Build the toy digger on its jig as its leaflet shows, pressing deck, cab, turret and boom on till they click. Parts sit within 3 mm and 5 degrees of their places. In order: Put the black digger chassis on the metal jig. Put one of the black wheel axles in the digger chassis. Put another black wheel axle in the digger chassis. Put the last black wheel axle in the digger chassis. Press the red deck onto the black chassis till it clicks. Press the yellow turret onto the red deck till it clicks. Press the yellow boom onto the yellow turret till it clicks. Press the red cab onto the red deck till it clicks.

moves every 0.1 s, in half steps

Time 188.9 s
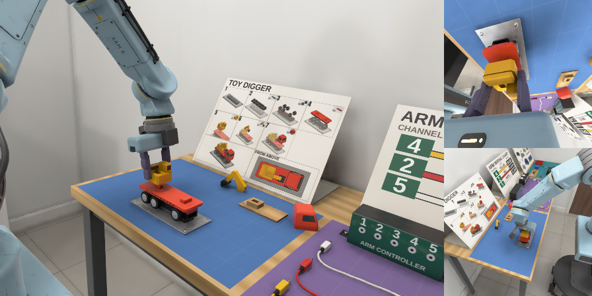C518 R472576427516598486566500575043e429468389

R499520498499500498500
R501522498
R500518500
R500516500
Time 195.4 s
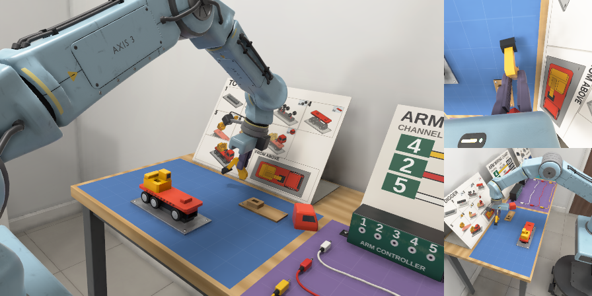C518 R518576453482598512553499585011e481489392

R500492500
hold
hold
R492490494500488500500
R482478488500472500500
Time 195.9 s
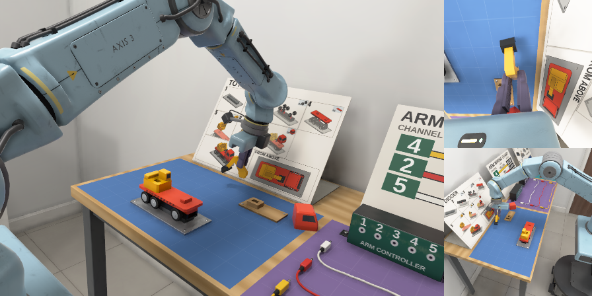C518 R518576452481598511550500587011e481488391

R472472481500452500500
R462476475500438500500
R454478469500428500500
R452480468500424500500
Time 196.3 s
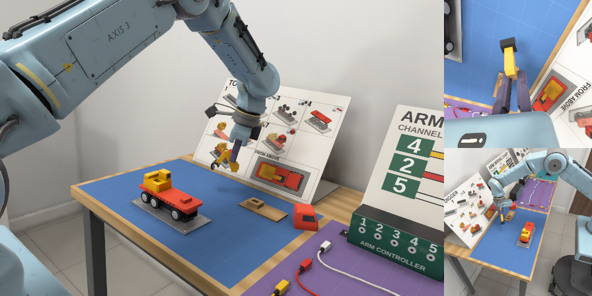C518 R510570447479598503509499600011e479481388

R452480468498420501500
R454480467498422501500
R454480467500420500500
R454482467500422500500
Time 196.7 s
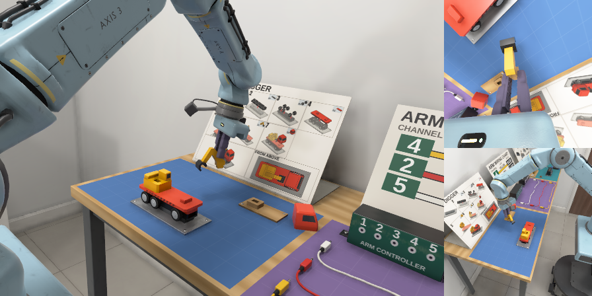C518 R500566439481598490451499587011e476474384

R454482469500422500500
R454480469500420500500
R454480469499420498500
R454482469498422499500
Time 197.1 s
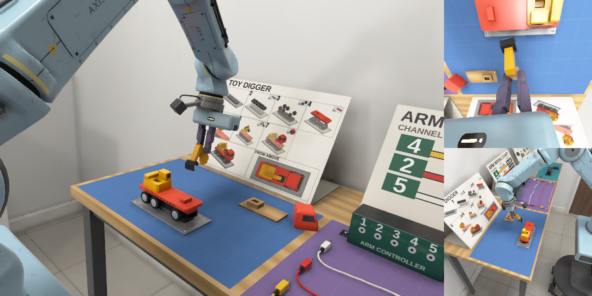C518 R490562432490598482411499545011e471466379

R454480469498422501500
R457480471500422500500
R457480471500422500500
R455482471500422500500
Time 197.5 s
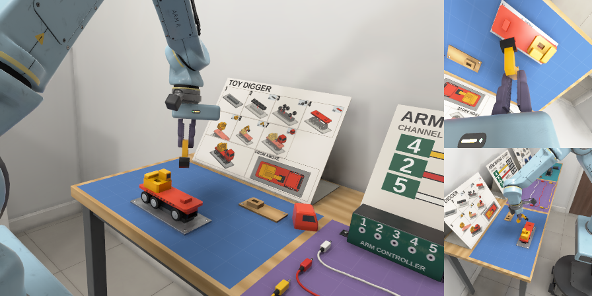C518 R480558426502598479401500487011e466459374

R455488471500422500500
R455498473500422500500
R460520476500432500500
R468540482500446500500
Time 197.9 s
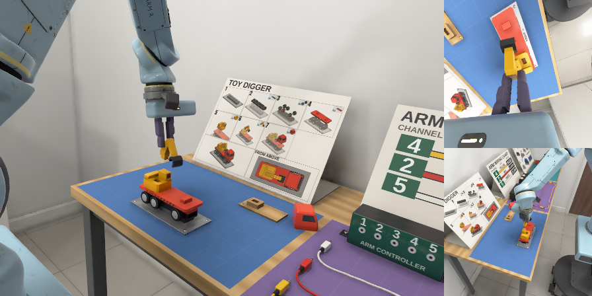C518 R471558420514598483424500436011e461453368

R483548490500468500500
R493544496500488500500
R499524498
hold
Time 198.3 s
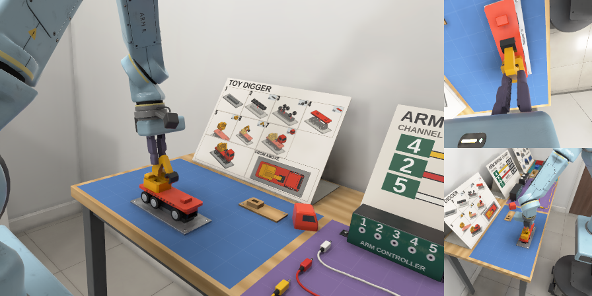C518 R469567418516598485434500425011e461456372

R500500500
hold
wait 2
R500510500501498502500
R502520499
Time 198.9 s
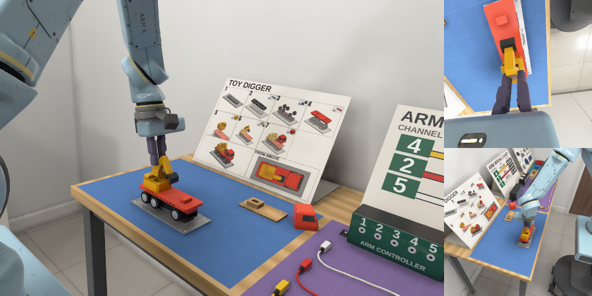C518 R469567418516598486434500425011e461456372

R502522499
R500518500
R500518500
R500518500
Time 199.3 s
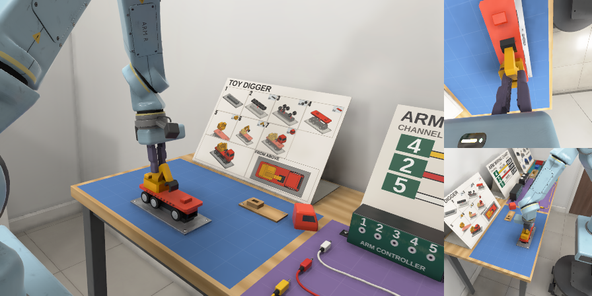C518 R469572418515598486434500425011e462458375

hold
R500510500500500500500
R500506500
R500502500
R500496500
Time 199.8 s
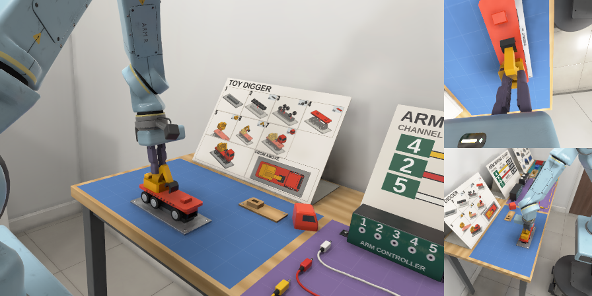C518 R469572419515598486434500425011e462458375

R500494500
R500494500
hold
hold
R500502500
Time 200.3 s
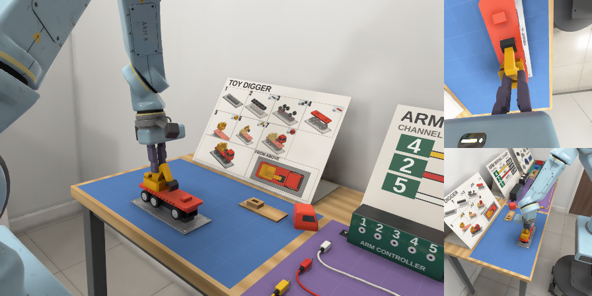C518 R469571419515598486434500425011e462458374

R499506498
hold
R500502500500500500514
R500502500500500500509
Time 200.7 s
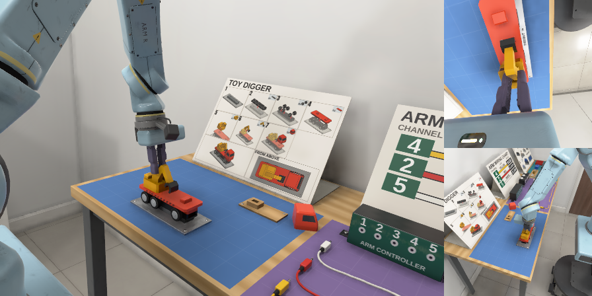C518 R469572418515598487434500424013e462458375

hold
hold
hold
R499500498
R497498497
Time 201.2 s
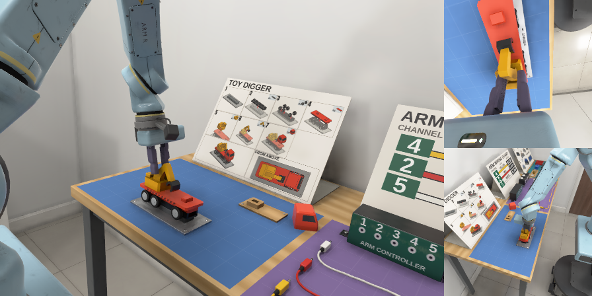C518 R469572418515598487434500424020e462458374

R496480499
R495460504500502500500
R505444503500510500500
R519440503501520502500
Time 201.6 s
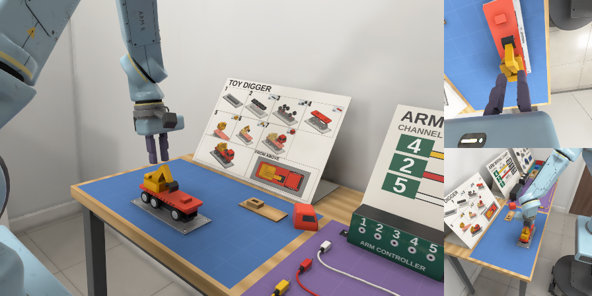C518 R468564419515598486432500427020e461455370

R546462502503540503500
R568490500505560505540
R581510498508568506540
R581520500507568504540
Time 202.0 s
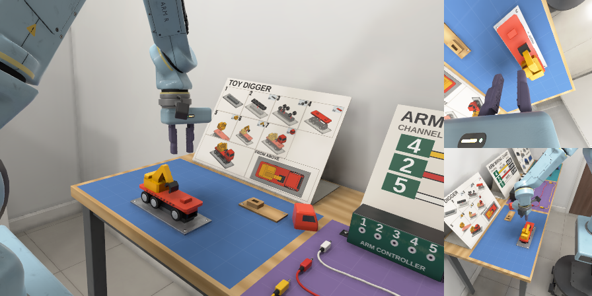C518 R481560419506599486409500458031e467455367

R582524502509570502533
R579526501508570500500
R581524498508570500500
R582524502508570500500
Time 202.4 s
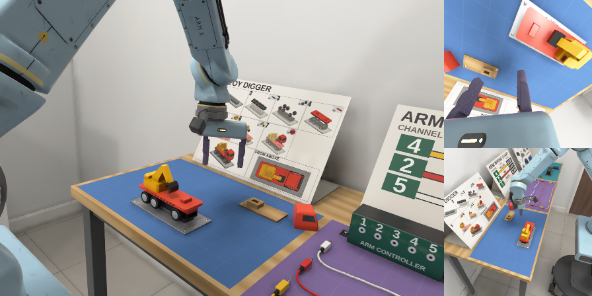C518 R499565419499600491400500510064e476460369

R582524502510570497500
R581524500509568495500
R579524501507568496500
R582526502507568494500
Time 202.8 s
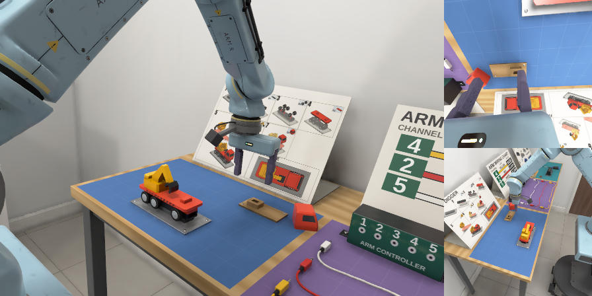C518 R517571420498600498419499559064e483466371

R583526500506568492500
R583524500504568493500
R585524499504570493500
R583524500504570491500
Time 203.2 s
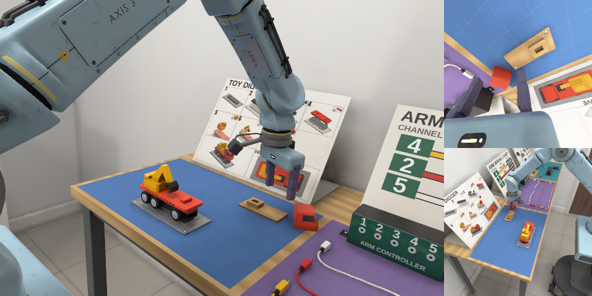C518 R532575420502600501454500589064e488474375

R579522499502564491500
R573520501502560491500
R556518501500548494500
R535510501501532496500
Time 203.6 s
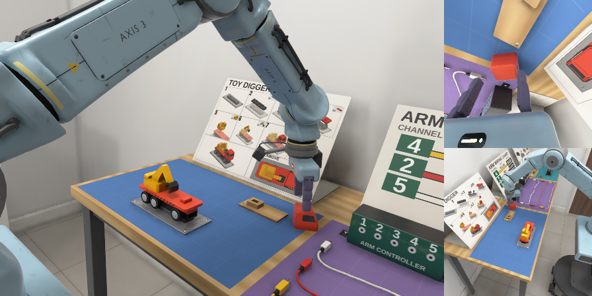C518 R550580420509600500503500600064e492483381

R520506499
R508502498499504498500
hold
hold
